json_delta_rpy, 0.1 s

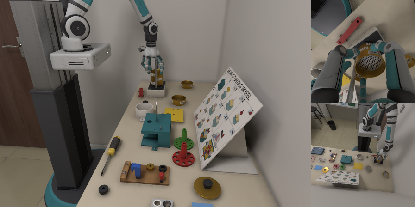R 408 243 158, 0 0 -100, 100 -4 0, 111, tips 0 -26 147, 39 -13 146, 48 67 146, -48 66 146, -38 -12 146. Base. Camera 517 -1007 525, -6 90 -44, 100 6 -1

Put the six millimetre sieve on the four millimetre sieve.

{"arm": {"position": {"x": 0.0, "y": 0.0, "z": 20.5}}}
